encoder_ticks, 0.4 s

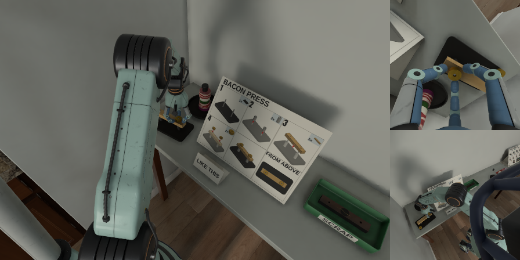R joints -18 40 86 -3 48 -64, 527 179 82, 0 0 -100, 11 99 0, 36, tips 0 -26 147, 22 13 147, -23 13 146. Torso joints 283. Base. Camera -71 -189 811, 59 29 -76, 43 -90 -1
1841,2498,3025,2015,2590,1323,36,0,-26,147,22,13,147,-23,13,146,283,0,0,2048

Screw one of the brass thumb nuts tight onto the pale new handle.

1839,2497,3028,2007,2587,703,36,0,-27,147,23,13,147,-23,12,146,283,0,0,2048
